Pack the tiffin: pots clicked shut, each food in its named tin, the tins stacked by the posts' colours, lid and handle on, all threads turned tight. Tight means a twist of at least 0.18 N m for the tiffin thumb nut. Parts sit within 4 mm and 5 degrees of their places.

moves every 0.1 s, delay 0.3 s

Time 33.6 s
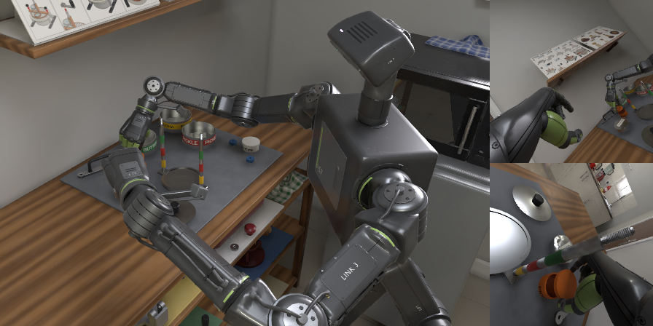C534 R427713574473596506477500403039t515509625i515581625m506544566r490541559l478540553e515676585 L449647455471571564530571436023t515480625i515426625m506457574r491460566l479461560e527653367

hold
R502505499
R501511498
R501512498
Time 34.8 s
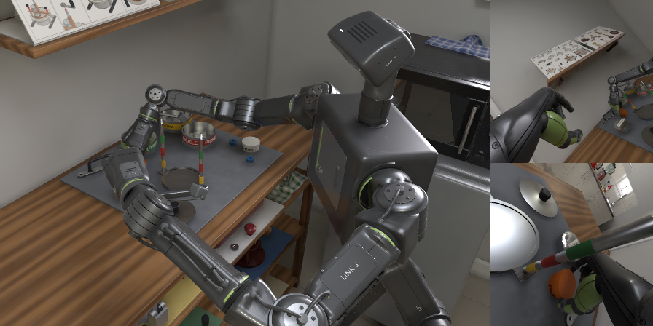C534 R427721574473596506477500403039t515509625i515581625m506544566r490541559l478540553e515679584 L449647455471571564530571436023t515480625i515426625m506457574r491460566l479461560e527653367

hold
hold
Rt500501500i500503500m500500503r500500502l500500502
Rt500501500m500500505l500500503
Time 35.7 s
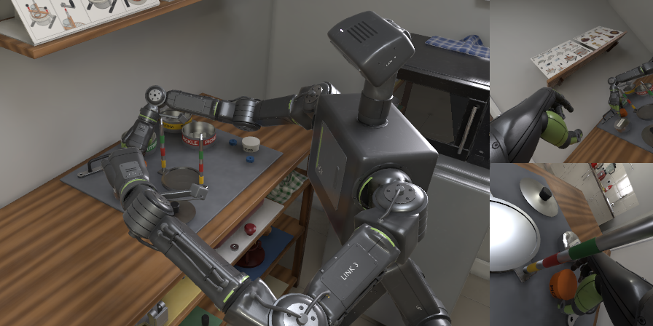C534 R427721574474596506477500403043t515507625i515587625m506544572r490541561l478540556e515679584 L449647455471571564530571436023t515480625i515426625m506457574r491460566l479461560e527653367

R502491499r500500502l501500501
R501488499
R501488499t500505500i500494500m500500501r500499502l501499502
R502492500t500511500i500488500
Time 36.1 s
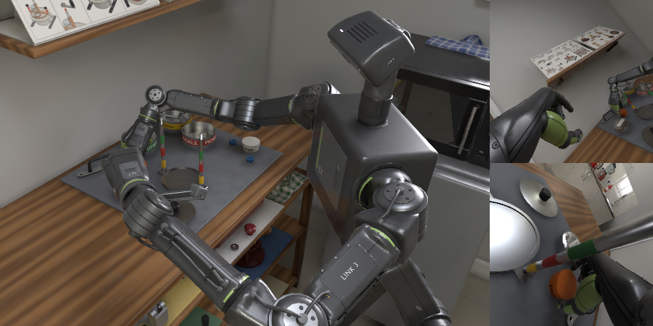C534 R427720574474596506477500403043t515507625i515587625m506544574r490541564l478540558e516679584 L449647455471571564530571436023t515480625i515426625m506457574r491460566l479461560e527653367

R502497500500500502500i500488500l500499501
Rt500509500i500495500
R502499500501500502500t500502500i500497500
R502498500501500502500t500502500
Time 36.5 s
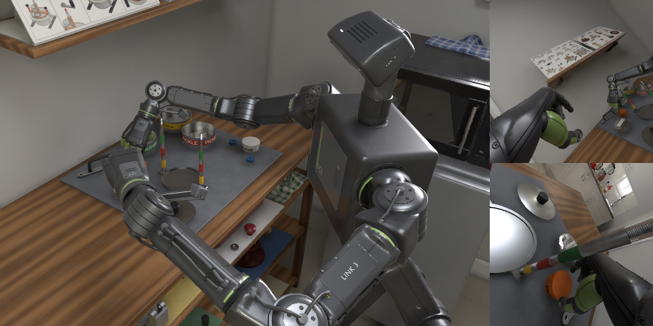C534 R427717574473596506477499403029t515515625i515577626m506544574r490540566l479539560e516678585 L449647455471571564530571436023t515480625i515426625m506457574r491460566l479461560e527653367

R502498500501500502500i500496499
R502499499501500502500t501512498i501486498m500500498r500500498l500500498
R502499499501500502500t500505499i500495499m500500499r499500500l500500499
R502498500500500502500t499499500i499503501m500500501r500500501l501500500
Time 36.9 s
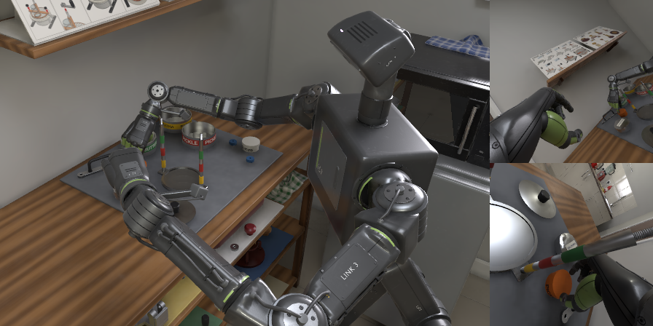C534 R428717574470595507477500403024t515519625i515573625m506544574r490540566l479539560e517679586 L449647455471571564530571436023t515480625i515426625m506457574r491460566l479461560e527654367

R501499500500500502500t499495501m500500501
R501502499l500500501
R501504499
R501506499t500499500
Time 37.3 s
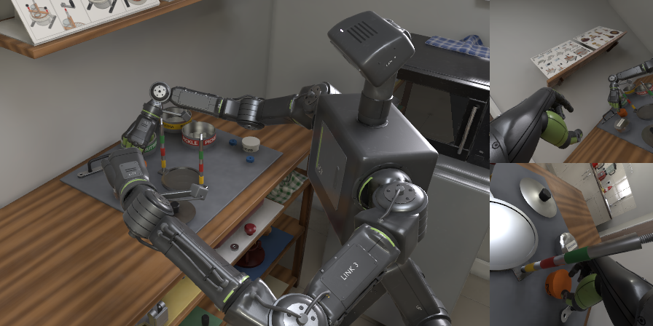C534 R428717574467594508477500403021t515522624i515572626m506544574r490540566l479539559e519679587 L449647455471571564530571436023t515480625i515426625m506457574r491460566l479461560e527654367

R502506499
R502508499
R502511499501500500500
R502512499i501501500
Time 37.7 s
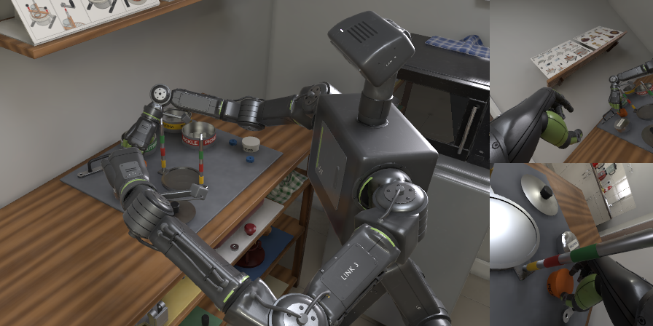C534 R428719574466594507477499403023t514520624i515573626m506544574r490540566l478539560e519680586 L449647455471571564530571436023t515480625i515426625m506457574r491460566l479461560e527653368

R501513500t501501500
R501513500t502501500
hold
hold
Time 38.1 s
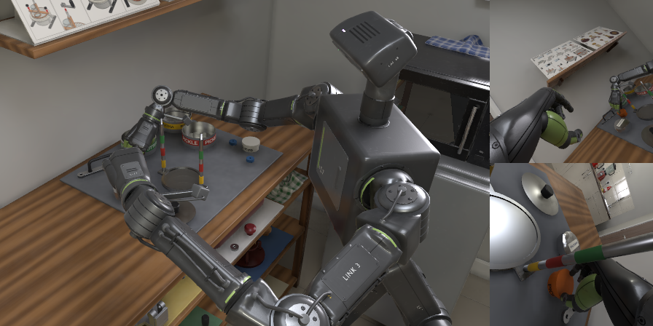C534 R428719574465593507477499403023t514520624i514572625m506544574r490540566l478539560e519681586 L450646455471571564529571436023t515480625i515426625m506457574r491460566l479461560e527654368

R502512500t502502500i502502501
R502507500
R502500500t503502500 L500499501
R502495500
R503491499
R503491499
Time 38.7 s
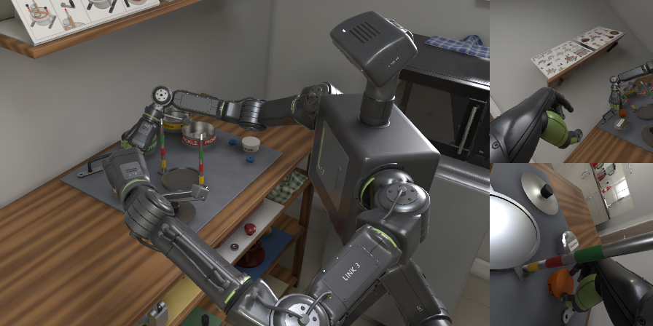C534 R427719574465593507477499403023t514520624i515573625m506544574r490540566l478539560e519680586 L449647455471571564530571436023t515480625i515426625m506457574r491460566l479461560e527654368

Rt500501500i499499500
Rt499500500
Rt498499500
R501497499500500499500t499494500i500505500
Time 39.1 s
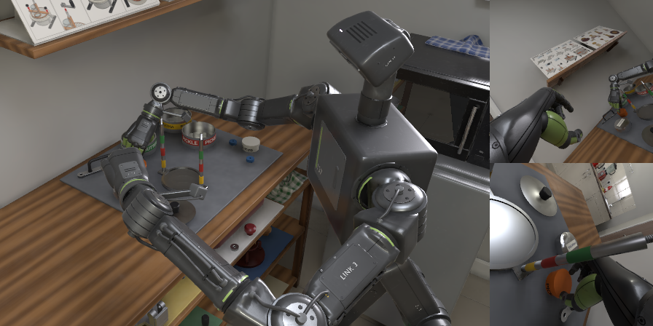C534 R428717574467594508477500403022t517521624i516574626m506544574r490540566l478539560e519680587 L449647455471571564530571436023t515480625i515426625m506457574r491460566l479461560e527653367

R505490498499500495500t499483500i500516500
R508484498498500492500
R506487499498500494500
R503494499
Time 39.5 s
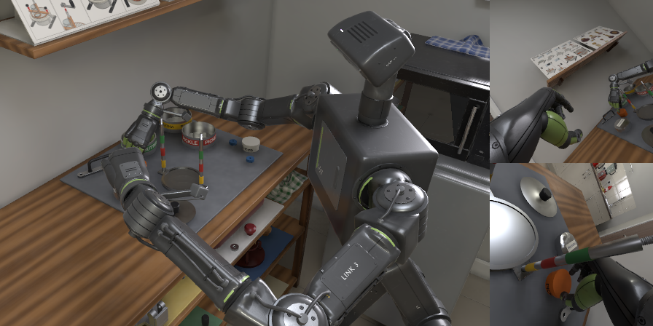C534 R428716574468594508477500403026t515518624i515576626m506543574r490540566l478539560e518679587 L449647455471571564530571436023t515480625i515426625m506457574r491460566l479461560e527653367

hold
Rt500499500
R501500499
R499505499
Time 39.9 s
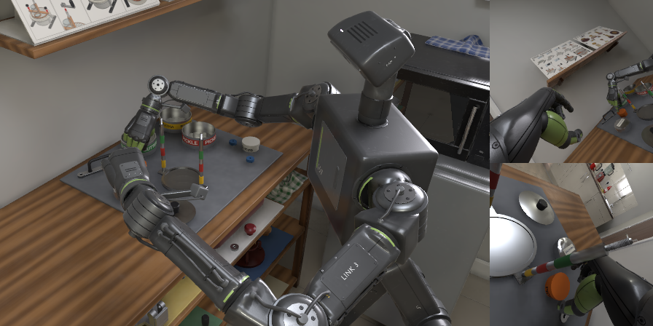C534 R430713574475597506477500403047t515504624i515589626m506543574r490540566l478539560e517677587 L449647455471571564530571436023t515480625i515426625m506457574r491460566l479461560e527653367

R498511499
R496516499
R496518500t500506500i500496500
R497513500t500512500i500490500
R499507500i500490500
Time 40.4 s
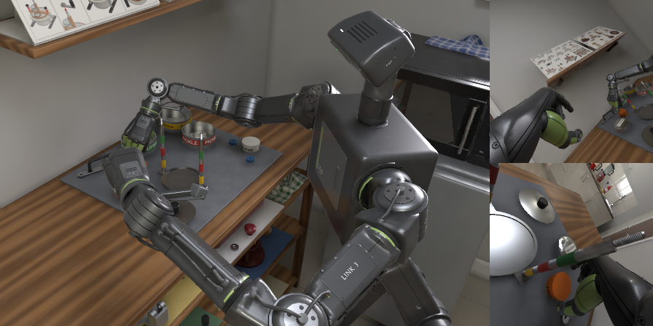C534 R429716574475597506477500403048t515504624i515589626m506543574r490540566l478539560e516678585 L449647455471571564530571436023t515480625i515426625m506457574r491460566l479461560e527653367

Rt500510500i500490500
R501500499t500503500i500497500r500500499l501500499
Rt501509499i501491499m500500497r500500497l501500497
Rt502515499i501486499
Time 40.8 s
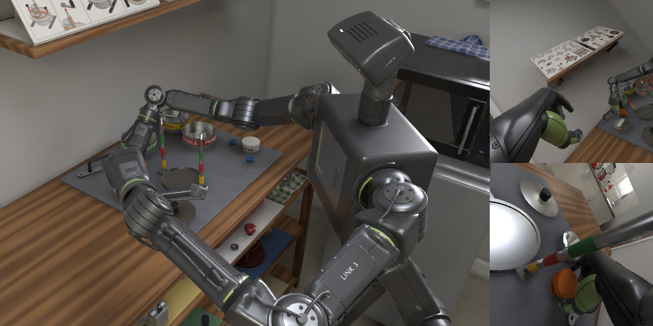C534 R427722574475597506477500403038t515510624i515584626m506543574r490540566l478539560e515679583 L449647455471571564530571436023t515480625i515426625m506457574r491460566l479461560e527653367

Rm500500497r500500497l501500497
Rt502518498i501484498m500500497r500500497l501500497
Rt501517498m500500497r500500497
R502496499i501484498m500500497r500500497l500500498
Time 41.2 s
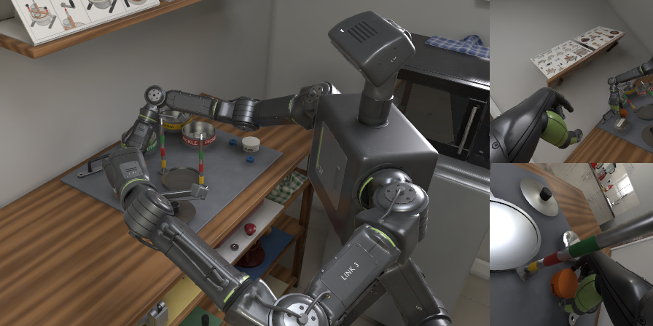C534 R427722574475597506477500403037t515511624i515583626m506544572r490540564l479539557e515679583 L449647455471571564530571436023t515480625i515426625m506457574r491460566l479461560e527653368

R502492499m500500497r500500497l500500498
R501486499
R501482499m500500497r500501498l500501498
R501479500
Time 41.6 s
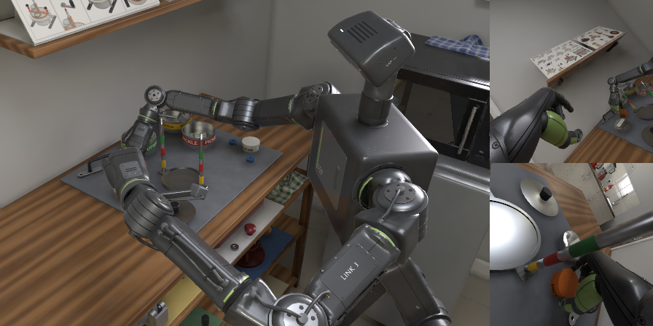C534 R427721574475597506477500403036t515512624i515582625m506544567r491540560l479539554e515679584 L449647455471571564530571436023t515480625i515426625m506457574r491460566l479461560e527653368

R501479500m500500497r499501498
R501486499
Rm500501498r499501499l500501499
hold
